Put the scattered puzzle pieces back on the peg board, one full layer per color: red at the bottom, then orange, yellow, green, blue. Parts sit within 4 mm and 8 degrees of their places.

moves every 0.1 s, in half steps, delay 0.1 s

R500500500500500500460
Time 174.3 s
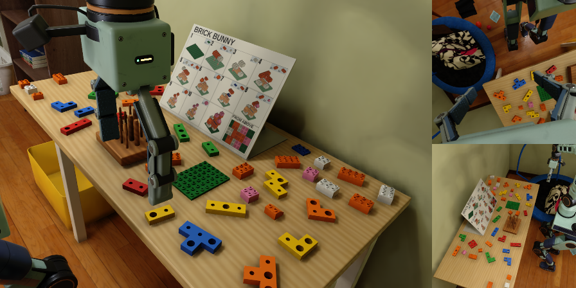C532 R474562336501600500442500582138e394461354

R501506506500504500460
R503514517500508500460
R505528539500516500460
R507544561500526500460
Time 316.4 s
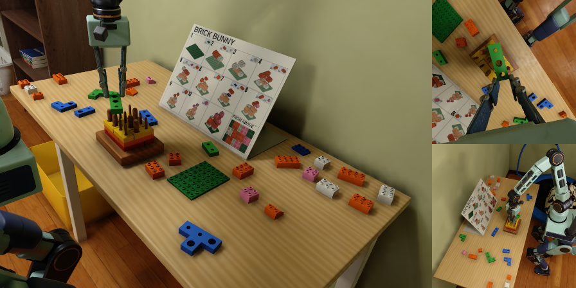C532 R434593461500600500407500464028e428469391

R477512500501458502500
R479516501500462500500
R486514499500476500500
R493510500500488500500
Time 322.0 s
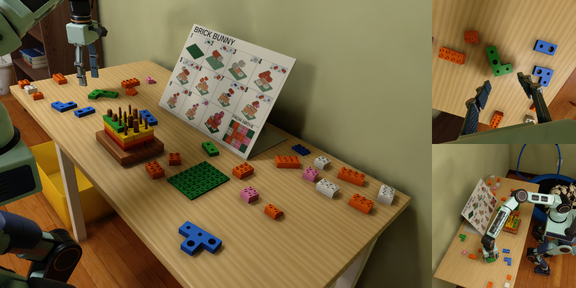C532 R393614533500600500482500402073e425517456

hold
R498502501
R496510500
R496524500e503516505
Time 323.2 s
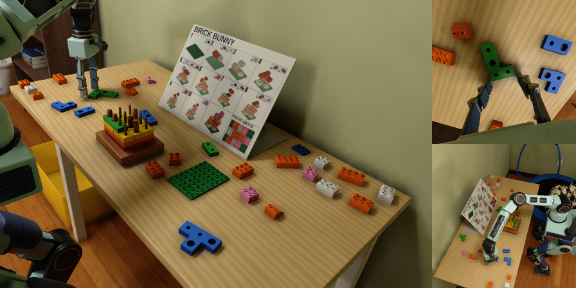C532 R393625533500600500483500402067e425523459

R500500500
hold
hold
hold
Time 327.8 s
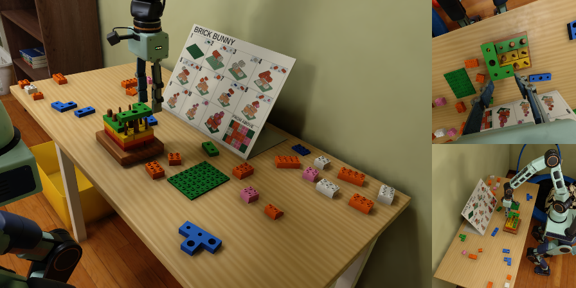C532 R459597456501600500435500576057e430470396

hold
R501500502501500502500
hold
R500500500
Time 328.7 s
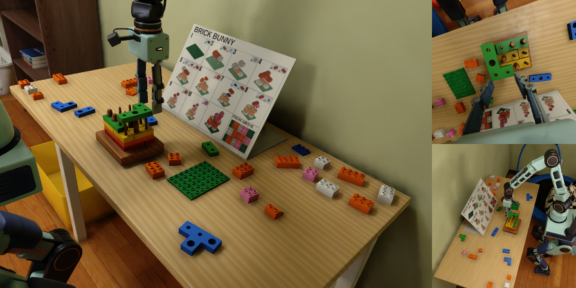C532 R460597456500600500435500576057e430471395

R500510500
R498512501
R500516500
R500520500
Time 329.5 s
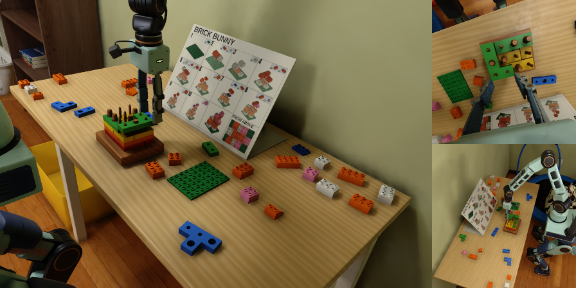C532 R460605456500600500435500576057e434473398

R500510500
R500504500
hold
hold
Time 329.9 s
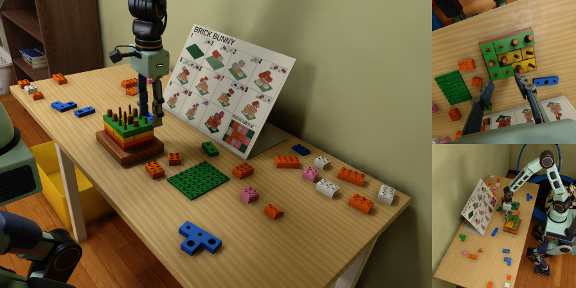C532 R460607456500600500435500576057e436474399

hold
R500500500500500500510
R500500500500500500509
hold
hold
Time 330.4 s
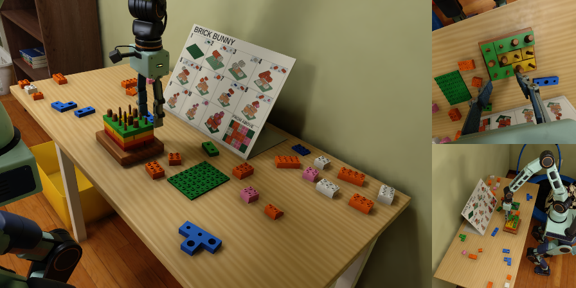C532 R460607456500600500435500576067e436474399

R500490500
R500474500
R502460499
R504450500
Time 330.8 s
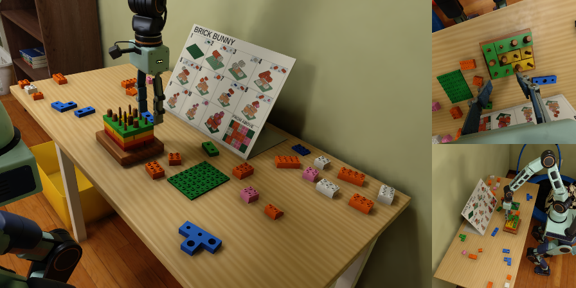C532 R460604456500600501435500576067e434473398

R518458499500504500500
R540476497500508500500
R564496494498514501506
R588504491498518501500
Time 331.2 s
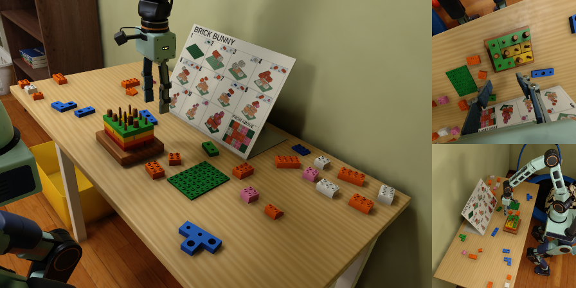C532 R466596455500600501438500579067e431471395

R600514489500520500500
R602532487499520498500e565540503
R590550490499518498500
R579568492500518500500
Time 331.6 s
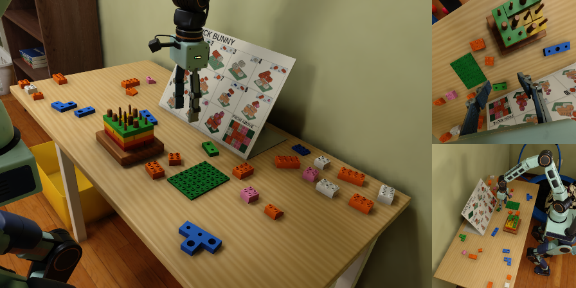C532 R484599453500600500449500586073e443478396

R557566494502512499500
R533548497501506497500
R513526499
R504514500501502497500
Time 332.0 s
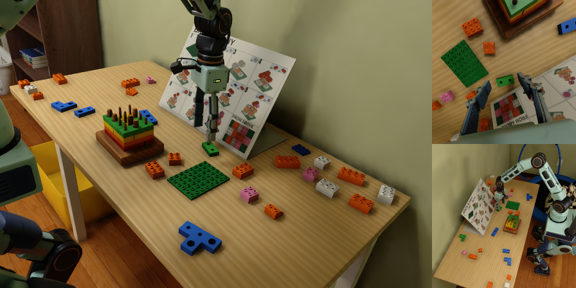C532 R497612451499600500458500591073e454487399

hold
hold
R501500502
hold
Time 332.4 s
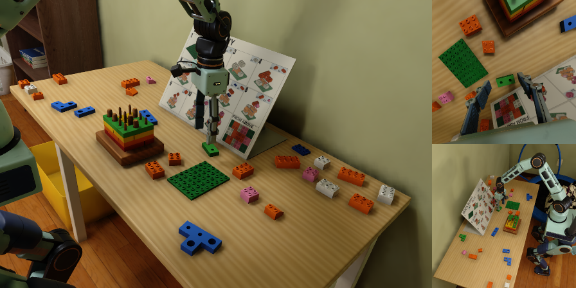C532 R498613451500600500458500591073e454488399

hold
hold
R500504500
R502510499
R502526499
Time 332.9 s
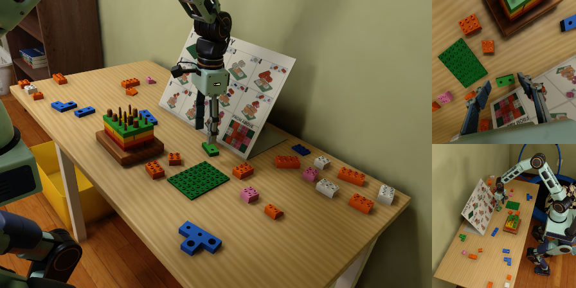C532 R498614451500600500458500591073e454488400

R501538502
R498544501
R500544500500500500494
R500530500
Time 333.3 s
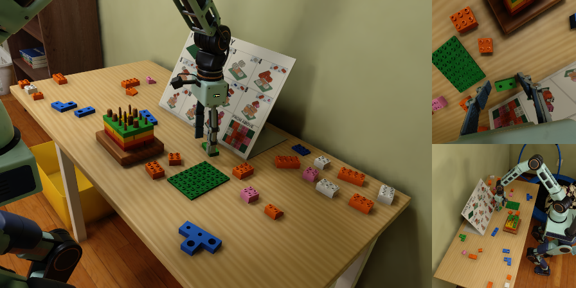C532 R498622451500600500458500591073e457492402

R500514500
hold
hold
R500500500500500500483
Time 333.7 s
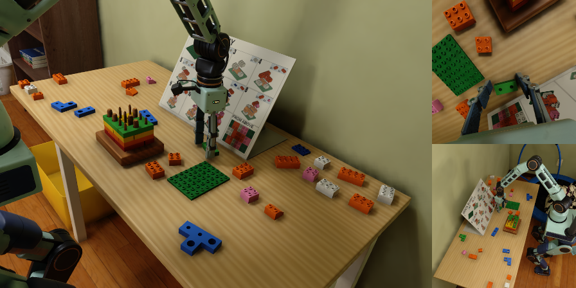C532 R498625451500600500458500591067e459494403

hold
R500502500
hold
hold
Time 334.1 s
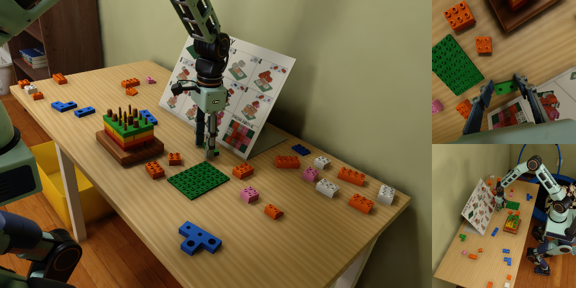C532 R498625451500600500458500591057e459494403

hold
R500490500
R498474501
R494450501500504500500
R486430504500508500500
R470416509498518501500
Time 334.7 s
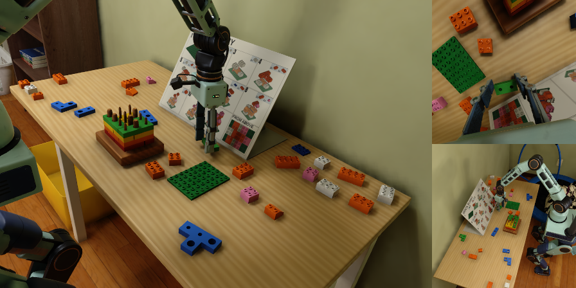C532 R498620451500600500459500591057e456491402

R456410512498528501500e446448488
R447414516498534501500
R441424514498536501500
R440448517499538503500
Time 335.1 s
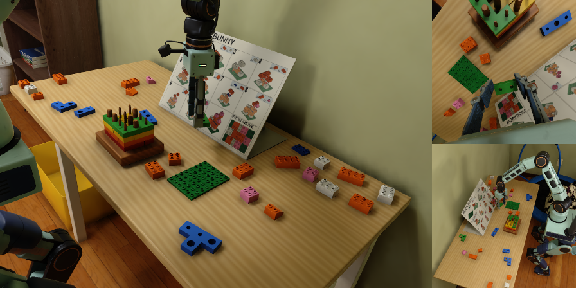C532 R489601454501600500477500597057e444479399

R440470517501538502500
R440486517500538500500
R438496517500536500500
R438500517498538501500
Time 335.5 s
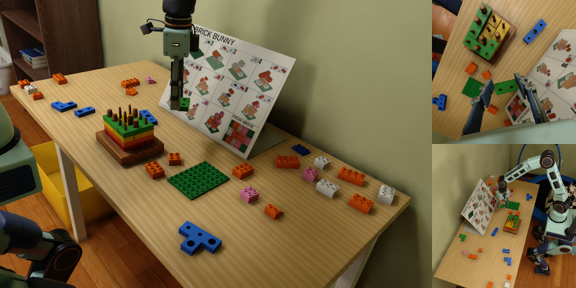C532 R476593458500600500505500600057e433473400

R441500514498538501500
R439500518500538500500
R440500517500536500500
R439500516501538502500
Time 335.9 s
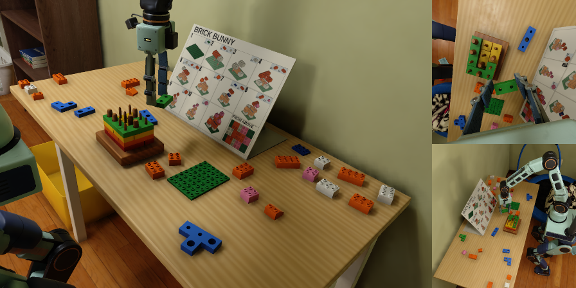C532 R462593461500600500533500594057e426470402

R439500516501538502500
R440500517500538500500
R440500517498538501500
R444506515498534501500
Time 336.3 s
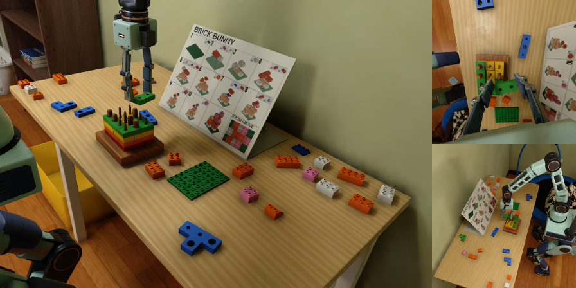C532 R449593465500600500559500581057e419468404

R452512513500530500500
R466514509500522500500
R483512506500512500500
R492508502
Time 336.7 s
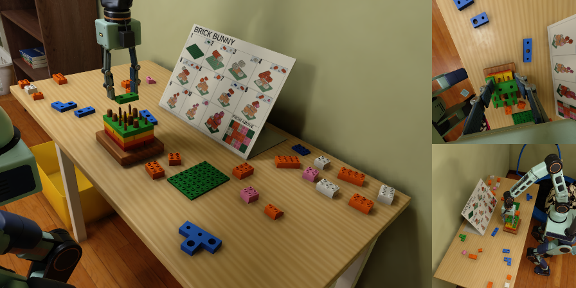C532 R438595468500600500575500566057e415468406

R497504499
R499502498
hold
hold
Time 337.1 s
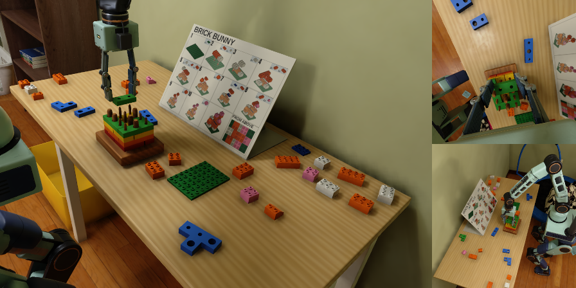C532 R437596468500600500576500565057e415468407

hold
R499504503500502500500
R499508503
R498512501
R500512500
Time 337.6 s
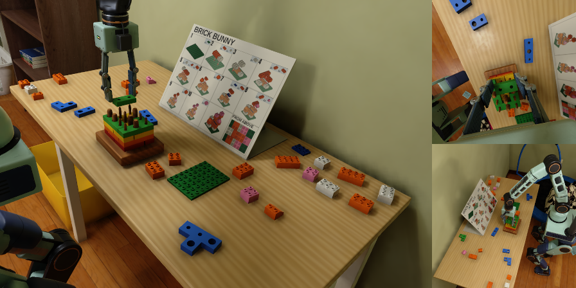C532 R437597468500600500577500564057e416468408

R500514500
R500518500e513506506
R500524500e514508508
R500526500e513510511
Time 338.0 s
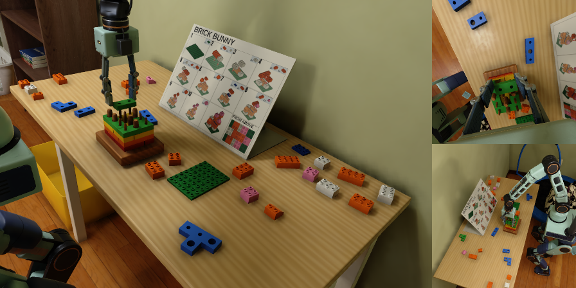C532 R437601468500600500577500564057e418470409

R498520501
R500514500
hold
hold
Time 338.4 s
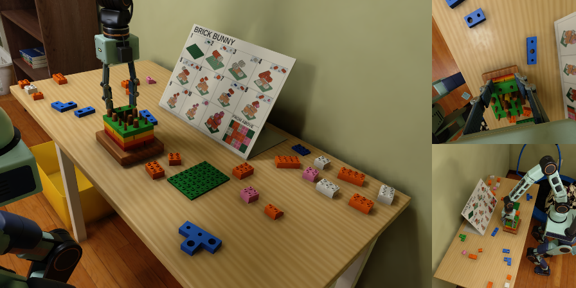C532 R437605468500600500577500564057e420471411

hold
R500500500500500500510
R500500500500500500509
hold
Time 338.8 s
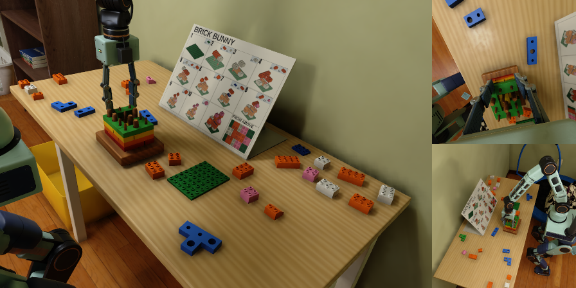C532 R437605468500600500577500564059e420471412

hold
R500496500
R500490500
R500476500
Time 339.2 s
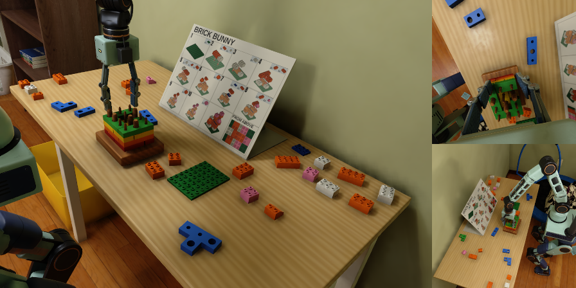C532 R437605468500600500577500564067e420471411

R500462500
R500460500
R500470500
R500484500
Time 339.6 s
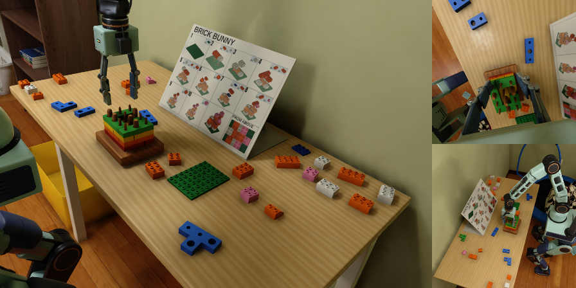C532 R437598468500600500577500564067e417469408

hold
hold
hold
hold
B502504500
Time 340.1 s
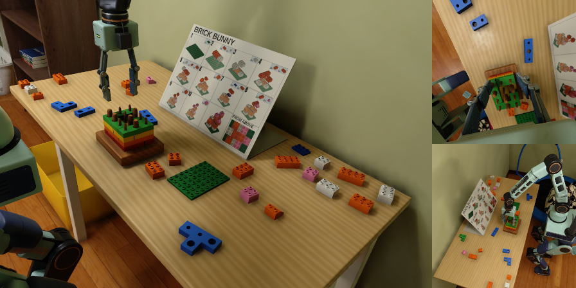C532 R437596468500600500577500564067e416468406

B504510500
B506517500
B507522500
B509526500
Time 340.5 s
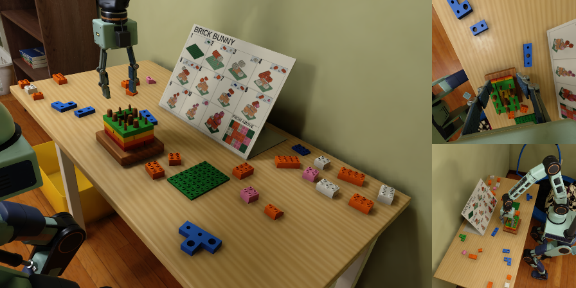C532 R435596473500600500577500564067e414468410

B511529501
B512532501
B513535500
B513536500
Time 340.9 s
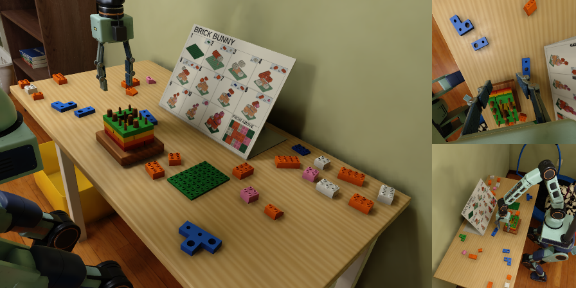C532 R430596486500600500577500564067e409468423

B513537500
B513536501
R500500500 B513535501
B512532500
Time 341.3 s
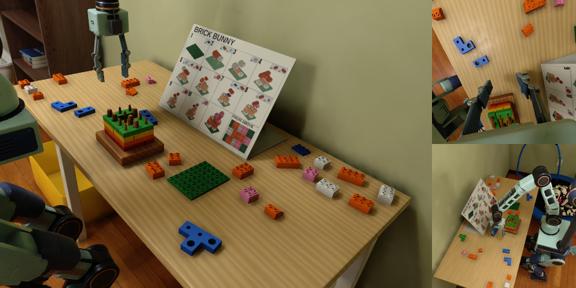C532 R423596502500600500577500564067e403468438

B511529500
B509526500
B508522500
B506517500
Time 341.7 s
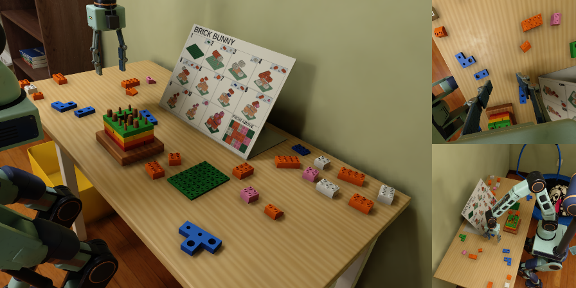C532 R418596514500600500577500564067e398468451

B504512500
B502506500
hold
hold
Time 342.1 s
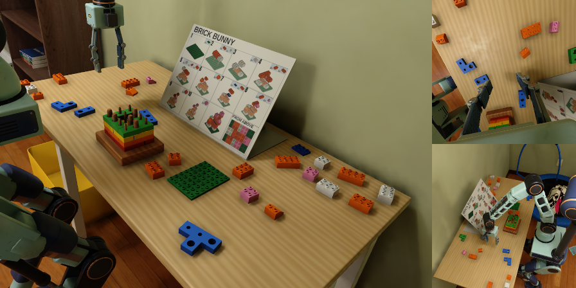C532 R417596518500600500577500564067e395468456

hold
hold
R510500508500500500476
R521500520
